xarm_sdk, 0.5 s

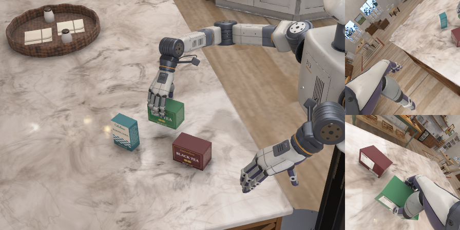R 580 -234 1028, 0 0 -100, 61 79 0, 61, tips 16 9 125, 21 86 126, 4 85 125, -13 84 121, -27 82 109. L 460 400 1251, 0 0 -100, -96 29 0, 96, tips 15 12 123, 21 -106 124, 4 -106 125, -13 -107 122, -28 -104 102. Camera 833 1087 2072, -16 -76 -63, -97 24 -4
right.set_servo_cartesian([580.3, -234.2, 1027.8, 180.0, 0.0, 142.4])
right.set_gripper_position(544)
right.move_thumb(15.9, 9.3, 124.6)
right.move_index(20.9, 86.4, 125.5)
right.move_middle(3.8, 85.2, 125.3)
right.move_ring(-12.6, 83.8, 121.3)
right.move_little(-27.5, 82.4, 109.1)
left.set_servo_cartesian([460.2, 400.2, 1251.4, 179.9, 0.1, -106.9])
left.set_gripper_position(850)
left.move_thumb(15.0, 12.0, 123.1)
left.move_index(21.1, -105.6, 124.2)
left.move_middle(4.0, -106.2, 125.3)
left.move_ring(-12.6, -106.9, 121.5)
left.move_little(-28.2, -104.4, 102.2)

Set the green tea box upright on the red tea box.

right.set_servo_cartesian([569.3, -189.3, 1093.6, 180.0, 0.1, 142.4])
right.set_gripper_position(413)
right.move_thumb(14.7, 38.7, 119.3)
right.move_index(20.9, 71.5, 124.4)
right.move_middle(4.2, 76.4, 124.1)
right.move_ring(-12.4, 79.6, 121.7)
right.move_little(-27.0, 80.9, 109.0)
left.set_servo_cartesian([460.1, 400.3, 1251.4, 179.9, 0.1, -106.9])
